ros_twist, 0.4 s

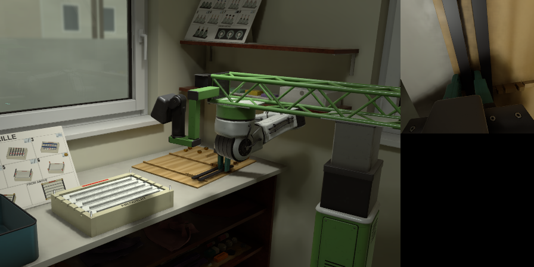R 578 -388 31, 0 0 -100, 100 -9 0, 27. Base. Camera -322 1280 678, 51 -82 -25, -84 -54 3

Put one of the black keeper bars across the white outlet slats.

twist: {linear: {x: -0.001, y: 0.003, z: -0.001}, angular: {x: 0.00, y: 0.00, z: 0.00}}
gripper: {position: 0.000}
cmd_vel: {linear: {x: 0.000, y: 0.000}, angular: {z: 0.000}}
